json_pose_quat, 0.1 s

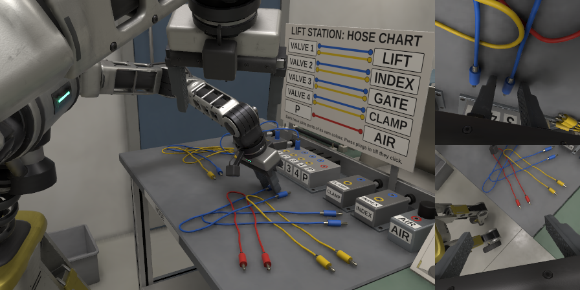R 358 -206 319, 10 51 -85, 96 -28 -5, 100. L 528 188 16, 42 23 -88, -48 88 0, 30. Base. Camera 287 -673 431, 12 94 -33, 99 -12 0
{"right": {"position": [0.358, -0.206, 0.319], "rotation": [0.183, -0.774, -0.572, -0.201], "gripper": 0.100}, "left": {"position": [0.528, 0.188, 0.016], "rotation": [0.239, -0.237, 0.940, 0.061], "gripper": 0.030}, "base": [0.000, 0.000, 0.000]}

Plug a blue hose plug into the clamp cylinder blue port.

{"left": {"position": [0.528, 0.188, 0.017], "gripper": 0.000}}
